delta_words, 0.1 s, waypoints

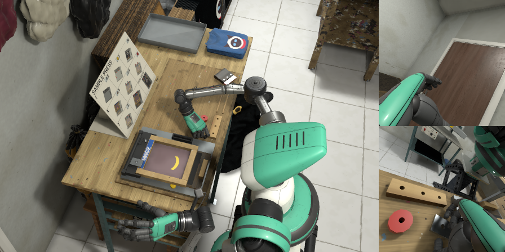R 97 1632 1252, 0 100 1, 74 1 -67, 29, tips 16 17 107, 16 77 107, 6 44 74, -10 40 66, -22 39 60. L -128 1183 608, -92 9 38, 38 44 82, 96, tips 15 12 123, 21 -106 124, 4 -106 125, -13 -107 122, -28 -104 102. Base. Camera 1640, 3 78 62, 100 -4 0

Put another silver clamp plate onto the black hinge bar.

R down 3 tipaway 0 close 5t501505499i501495500m500500500r500500500l500500500 L left 1 B500500500
